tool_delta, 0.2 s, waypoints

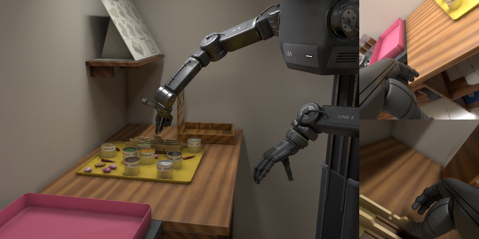R -93 441 1587, -25 97 5, 20 0 98, 20, tips 13 23 104, 20 56 106, 5 56 105, -9 34 56, -18 33 50. L 267 420 1009, 0 100 0, 100 0 7, 81, tips 13 10 103, 18 -89 104, 3 -90 105, -11 -90 102, -24 -88 86. Base. Camera 521, 0 24 97, 100 0 0

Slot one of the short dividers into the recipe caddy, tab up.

R493500530500500499500t500500500i500500500m500500500r500500499l500500499 L499500500500500500500 B500500500
